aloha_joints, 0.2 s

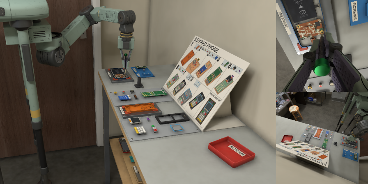R joints -41 114 72 116 60 94 -146, 580 -161 933, -1 0 -100, 91 -41 -1, 6. Torso joints 558. Base. Camera 32 -1436 1420, 40 81 -42, 90 -43 3
[-0.713, 1.995, 1.252, 2.030, 1.046, 1.649, -2.553, 0.05, 0.558, 0.000, 0.000, 0.000]

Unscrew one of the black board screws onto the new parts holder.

[-0.710, 1.981, 1.236, 2.029, 1.051, 1.668, -2.506, 0.00, 0.556, 0.000, 0.000, 0.000]
